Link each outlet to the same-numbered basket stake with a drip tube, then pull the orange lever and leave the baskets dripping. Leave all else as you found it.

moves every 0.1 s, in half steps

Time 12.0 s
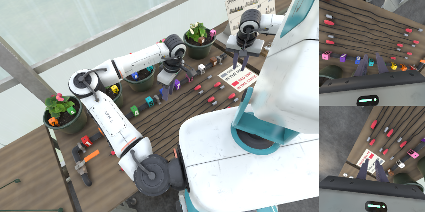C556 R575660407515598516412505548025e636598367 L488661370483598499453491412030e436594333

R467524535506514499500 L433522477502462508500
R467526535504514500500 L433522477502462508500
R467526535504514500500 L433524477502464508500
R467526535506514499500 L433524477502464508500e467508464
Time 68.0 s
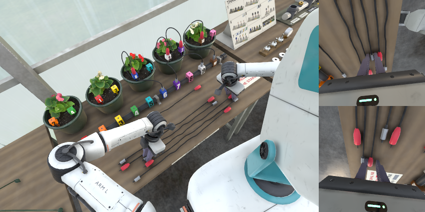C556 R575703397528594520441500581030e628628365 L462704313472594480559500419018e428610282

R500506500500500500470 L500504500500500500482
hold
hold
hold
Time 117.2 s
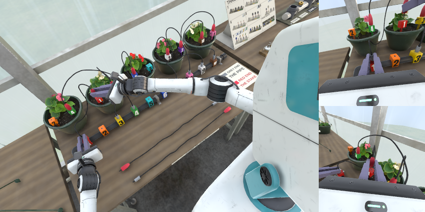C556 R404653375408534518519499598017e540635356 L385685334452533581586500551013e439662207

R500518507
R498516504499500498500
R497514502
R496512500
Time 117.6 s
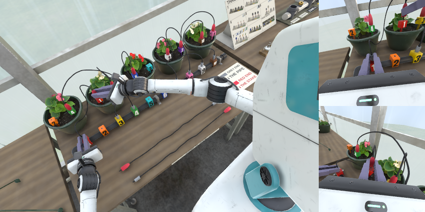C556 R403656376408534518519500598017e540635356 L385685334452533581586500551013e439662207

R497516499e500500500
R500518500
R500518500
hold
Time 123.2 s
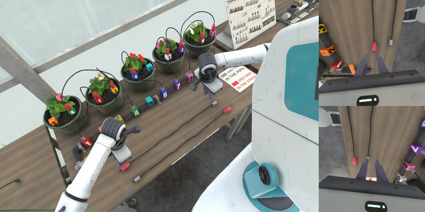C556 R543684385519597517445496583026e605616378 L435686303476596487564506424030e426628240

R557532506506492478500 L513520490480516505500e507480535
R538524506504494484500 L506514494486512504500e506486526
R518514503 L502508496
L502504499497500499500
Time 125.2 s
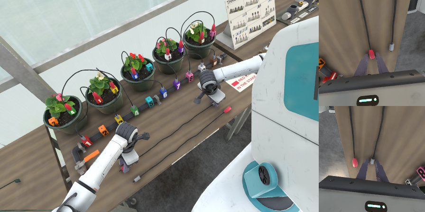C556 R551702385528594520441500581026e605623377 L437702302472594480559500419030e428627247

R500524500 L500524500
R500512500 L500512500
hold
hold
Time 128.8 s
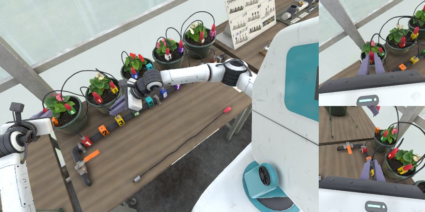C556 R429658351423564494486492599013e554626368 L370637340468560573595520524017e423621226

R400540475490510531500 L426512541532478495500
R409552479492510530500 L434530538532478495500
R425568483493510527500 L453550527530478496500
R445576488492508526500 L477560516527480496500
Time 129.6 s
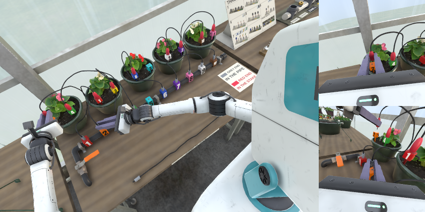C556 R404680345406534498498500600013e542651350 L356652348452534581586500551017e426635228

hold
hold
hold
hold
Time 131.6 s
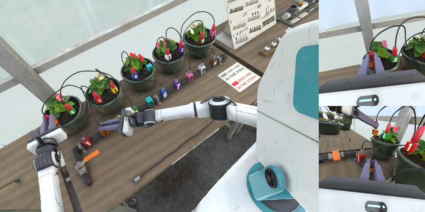C556 R404687347404527499499499600013e542654347 L355658347451527583586500551017e427639228

R508580502 L502590496
R508578502 L502586499
R505558501 L499566503
R503536501e501486513 L499544503
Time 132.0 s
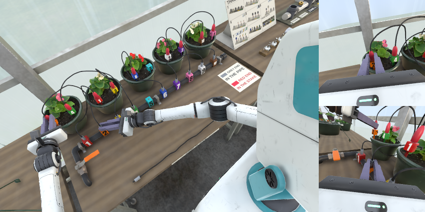C556 R404687347404528499499499600013e542655347 L355659347451528583586500551017e427640228

R501518502 L499522503485500490500
R500504500 L499502503
R500500500 L499498503
hold
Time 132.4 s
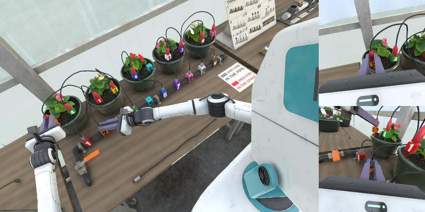C556 R404687347406534499499500600013e542652349 L355659347452534581586500551017e426637228

hold
R500500500499500498517 L500498500500500500510
L500498500500500500509
hold
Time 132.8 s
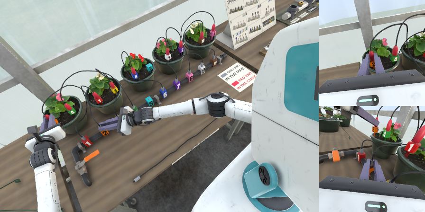C556 R404687347406534499499500600026e542651349 L355659347452534581586500551017e426637228

R503500501502500499500
hold
R500502500
R508498498 L507498492
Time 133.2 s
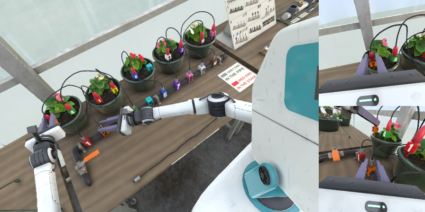C556 R404687347406534499499499600030e542651349 L355659347452534581586500551026e426637229

R527492498 L515494475
R550484503501500497500 L524490463497504502500
R566478506502498492500 L534486459489508502500
R577480508507494484500 L545488462481514504500
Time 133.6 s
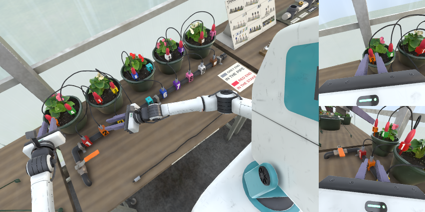C556 R416683348408539499498498600030e552655355 L361656339455538581588504548026e425636219

R588484509507492477500 L558496464474518506500
R596488509509490472500e557446562 L565504464469520506500
R599492512510490469500e556440556 L568508465468522505500
R600494516510490469500e555444547 L569510467468524505500
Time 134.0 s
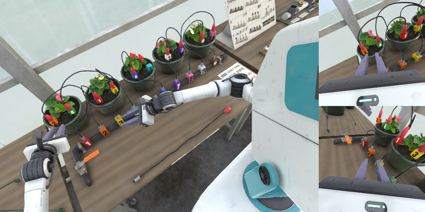C556 R437680351418557497491492599030e565646368 L375657331465554577593517531026e425630211

R601496515508490470500e553446539 L570514469468522505500
R601498515508490470500e551448533 L570516469468522505500
R601498515508490470500 L568516470469522506500
R602498517510490469500 L569518471468522505500
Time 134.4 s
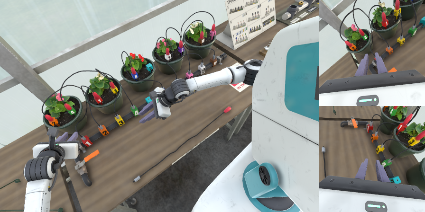C556 R457679354430571496483489598030e577636375 L389659325472567568596526513026e425626207

R602498517510490469500 L568518470468522505500
R602500517510490469500 L568520470468522505500
R603500518508490470500 L568520470469522506500e496484514
R603500518508490470500 L569520471469522506500e496484516
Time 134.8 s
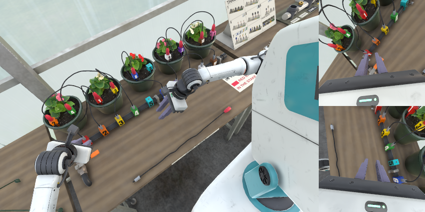C556 R482679358449586498472486595030e587628378 L406664318479583553594532487026e425623208

R603502518510490469500 L566522471468522505500
R604502520510492469500 L566524471468522505500
R604502520510492469500 L565522469469520506500
R606502519507490468500 L565524469467520507500
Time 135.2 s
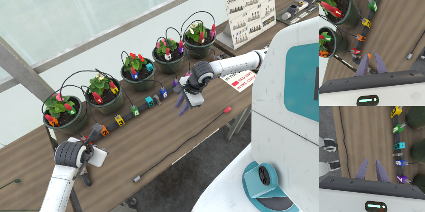C556 R505679362470595502463486592030e597623378 L420669311482592535588531465026e424622213

R604504520507490468500e541474499 L563524470468522505500
R604506520510492469500 L563526470468522505500
R604506520510492469500 L562526468468520505500
R604506520508490470500 L560526467469520506500
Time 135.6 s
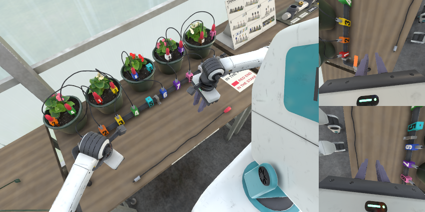C556 R528680366491599507454489588030e606618378 L434674304482597515580524444026e423621222

R604508520508490470500 L560530467469522506500
R602512519510492469500 L559532466468522505500e504496555
R601514522510492469500 L556534465468520505500e505484557
R598518521509492472500e535498489 L550534466469520506500e506476554
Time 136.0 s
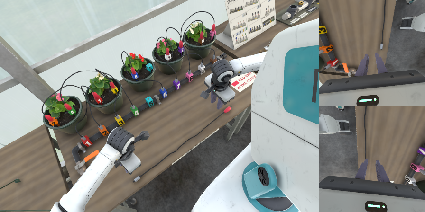C556 R550683371512598514446495584030e615618376 L446682296477597495568512428026e424620233

R594524519509492472500e519494493 L545536467471520505500e510474552
R578526515508492474500e523504491 L535534468474518503500e511474547
R555526512506494483500 L520532475480512502500e507486533
R532518507503498489500e510508497 L510520485489508502500e506498518
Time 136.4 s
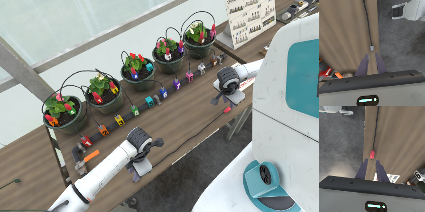C556 R565688374527594520442499581030e621618373 L453688290472594481559501419026e426615243

R513508502 L503510494496504500500e501500506
hold
hold
hold
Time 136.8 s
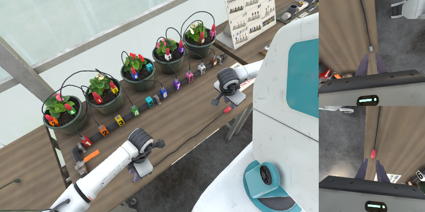C556 R566689374528594520442500581030e621618373 L453689289472594480558500419026e426615244

L500500500
hold
hold
R499528503500498500500 L502526503
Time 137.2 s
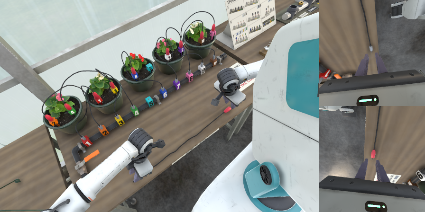C556 R566689374528594520442500581030e621618373 L453690290472594481558500419026e426615244

R498556504 L503552505500498500500
R498560504500498500500 L502558503
R498550501 L501550502
R499538498 L502538499
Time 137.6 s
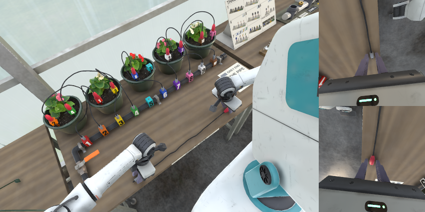C556 R566701374528594520441500581030e619622374 L453700290472594480559500419026e427621246

R500526500 L500526500
R500512500 L500512500
R500504500 L500504500
hold
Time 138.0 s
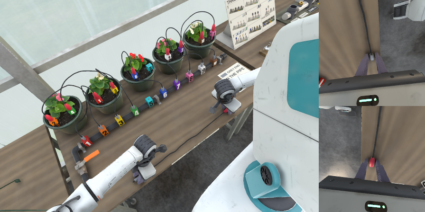C556 R566703374528594521441500581030e619624374 L453704290472594480559500419026e427623246

R500504500500500500470 L500504500500500500474
hold
hold
hold
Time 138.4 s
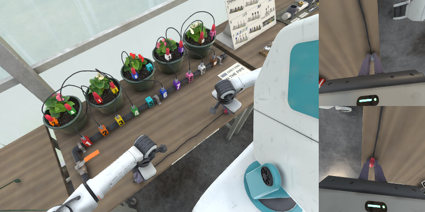C556 R566703374528594521441500581017e619624374 L454704290472594480559500419013e427623246

hold
hold
hold
hold
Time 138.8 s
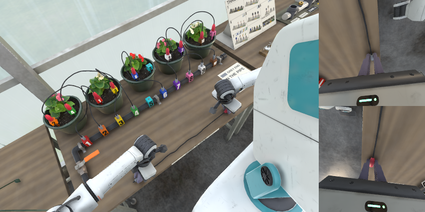C556 R566703374528594521441500581017e619624374 L454704290472594480559500419013e427623246

R490478506498502508500 L500478507507498496500
R479452512497506518500 L503450517515494489500
R466426517495510526500 L507424528520492483500
R456412523492512530500 L509410539526490480500
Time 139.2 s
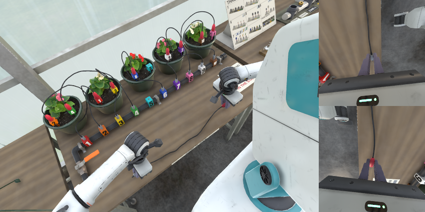C556 R560691377514598516446494584017e624620372 L455691295482598491563504422013e425618240

R445408530491514533500 L508408553527490479500
R439412534492514535500 L507412563527490479500
R433418537492512535500 L506418573527490479500
R429420541491512533500e497480502 L505424580527490479500e500478496
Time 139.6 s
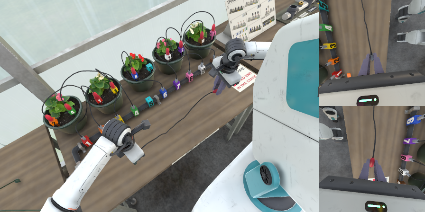C556 R546672385490599510457487589017e628616370 L456672309498599511570509429013e424613235

R423424543492514535500e487478505 L505430585528490481500
R421428544492514535500e483486507 L505436592530490480500
R418434546492512535500 L506442598529488478500
R414436548491512536500 L506450601529488478500
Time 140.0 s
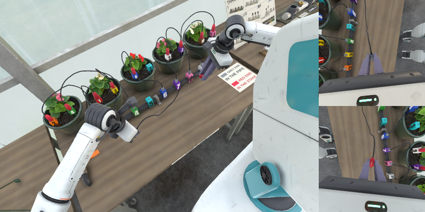C556 R529656395466594505470484594017e623612372 L458658330511594532577512437013e425610238

R413440549491514536500 L506458605530490480500
R411444550493514536500 L505466608530490480500
R407448552493514536500 L506476610530490480500
R405454551492514535500 L504484611530488480500
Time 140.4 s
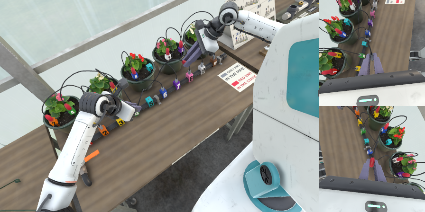C556 R511645404445584504483484597017e615612375 L459652350521584549583512445013e427613247

R403460552492514535500 L505498613530488480500
R400466551493514536500 L506512610530490480500
R400476551493514536500e448514510 L508530604530490480500
R397486551492516535500e447516508 L509546594530488480500e519562528
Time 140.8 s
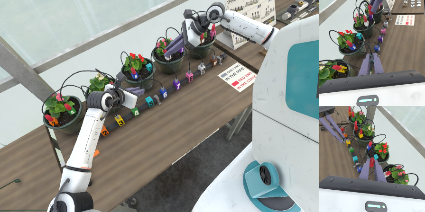C556 R487638417424565506498489599017e603615378 L461655377529565570589508455013e431623256

R397500546492516535500 L509566578530488480500
R401518537493514536500 L509580559530488480500
R416546523494514534500 L512590540528490481500
R436562509493514532500 L510586522527490482500
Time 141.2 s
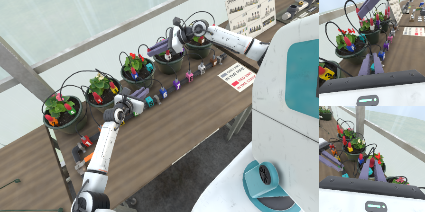C556 R467643424411544511511496599017e591623378 L463672389531544584593503464013e436640258

R463560496495510526500 L510570506521492485500
R484548488497506518500 L506550499515494489500
R498526492498504508500 L503524498
L502508499502500499500
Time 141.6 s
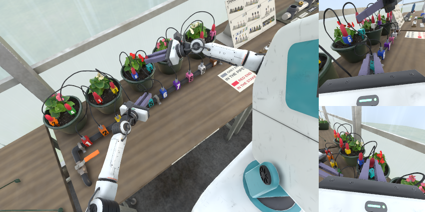C556 R464651423407534515516500599017e592633377 L464680389530534589595500468013e440653254

hold
L500502500
hold
hold
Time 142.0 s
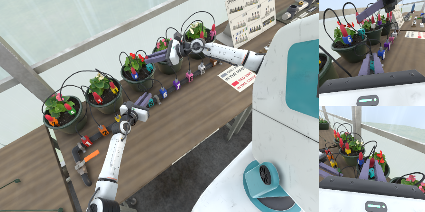C556 R464652423407534515515500599017e592633377 L464680389531534589595500467013e440653254

R500508507 L496508500
R501516513501500502500 L494514501
R502520511 L496516500
R500516504 L498514501
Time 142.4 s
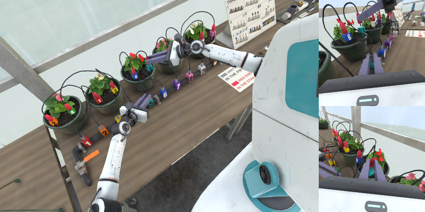C556 R464654425407534515515500599017e591635376 L463683389531534589595500467013e441655254

R498510501 L499512503
R497510499 L502512503
R499514498 L501516502
R499520498 L501522497
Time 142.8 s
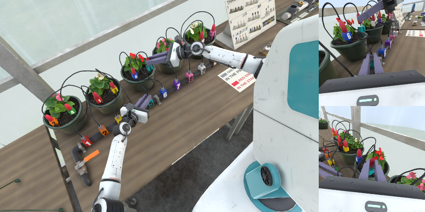C556 R464656425407533515516499599017e591636376 L463684390531533589595500468013e443656255

R499518498499500498500
hold
hold
hold
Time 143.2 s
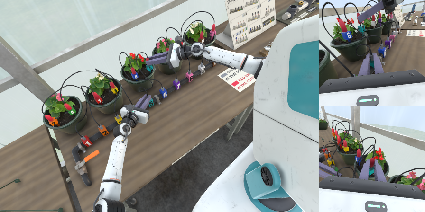C556 R464656425407532516516499599017e591637376 L463685390530532590595500468013e443657254

R499522498 L499520498
R502542499 L501538497
R502564499 L500558496
R503578498 L499574494
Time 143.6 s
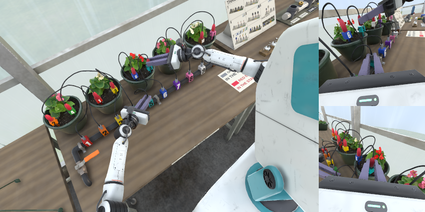C556 R464658425406530516517498599017e591640375 L463686389530530591595501468013e445660254

R504588500 L498586492
R504586500 L498580492
R501582502 L499576494
R497562502 L500556496
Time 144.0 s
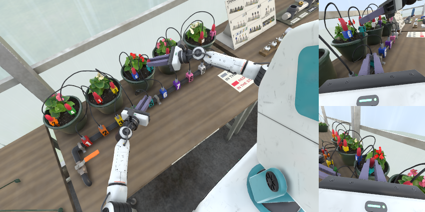C556 R465658425405527517517499599017e591642374 L463687389530527592595501469013e448663254

R494538501 L501534497
R496520500 L500516500
R496504500 L500502500
R497502499 L502498499
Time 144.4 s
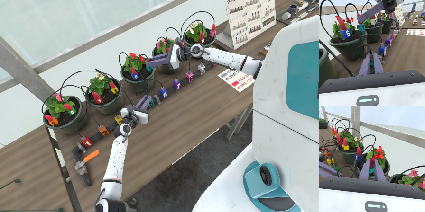C556 R464659425407533515516500599017e591638376 L463687390530533589595500468013e443658255

R497500499 L502498499
hold
hold
R497500499500500500513 L502498499498502501537
